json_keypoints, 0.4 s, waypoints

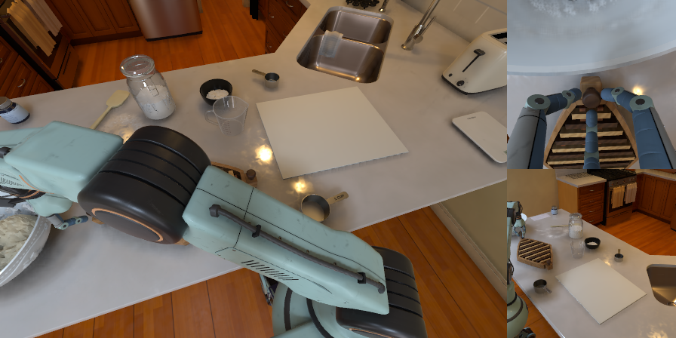R 347 559 78, 4 0 -100, 84 -54 4, 34, tips 0 -25 146, 21 12 147, -21 13 147. Base. Camera 37 190 596, 49 -15 -86, -30 -96 0
{"arm": {"points": [341.6, 559.0, 197.9, 324.1, 573.5, 77.0, 369.2, 544.5, 78.9], "thumb": [0.0, -25.0, 146.3], "index": [21.1, 12.4, 146.7], "middle": [-21.3, 12.9, 147.0]}, "base": [0.0, 0.0, 0.000]}

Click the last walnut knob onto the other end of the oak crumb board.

{"arm": {"points": [346.3, 558.9, 209.5, 325.3, 572.9, 89.2, 370.3, 544.0, 89.8], "thumb": [0.0, -25.7, 146.6], "index": [21.6, 12.4, 146.7], "middle": [-21.3, 13.0, 147.3]}, "base": [0.0, -0.2, 0.000]}
